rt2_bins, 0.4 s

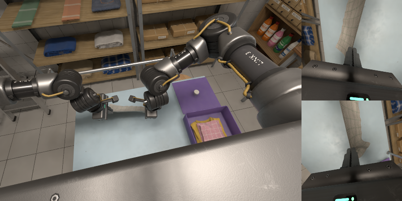R 423 -66 163, 25 13 -96, 96 -17 23, 2. L 457 118 165, 19 -20 -96, -96 16 -23, 2. Base. Head -12 60. Camera 126 -23 794, 48 -10 -87, -21 -98 0

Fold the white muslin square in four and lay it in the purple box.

0 128 129 128 128 128 128 244 128 129 128 128 128 128 246 127 128 128 128 128
